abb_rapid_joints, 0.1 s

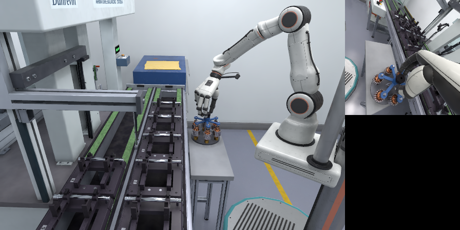R joints 11 14 117 -117 -72 78, 506 47 947, 1 0 -100, 8 100 0, 47, tips 22 33 176, 34 101 178, 8 101 178, -14 57 91, -31 56 82. Torso joints 523. Base. Camera -21 1088 1494, 54 -72 -44, -80 -60 1
MoveAbsJ [10.8,14.2,116.5,-117.1,-72.2,78.3], vmax, fine, tool0;
g_MoveTo 46.9;
Set_thumb [21.8,32.8,176.1];
Set_index [33.7,100.8,178.2];
Set_middle [8.4,101.2,177.7];
Set_ring [-14.2,57.3,91.3];
Set_little [-30.6,56.3,81.5];
Set_torso [523.3];
Set_base [0.0,0.0,0.0];

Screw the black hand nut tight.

MoveAbsJ [7.1,23.2,103.7,-121.4,-92.2,70.8], vmax, fine, tool0;
g_MoveTo 47.3;
Set_thumb [22.1,32.3,176.1];
Set_index [33.7,100.5,178.2];
Set_middle [8.4,101.4,177.7];
Set_ring [-14.2,57.5,93.3];
Set_little [-30.0,56.2,83.0];
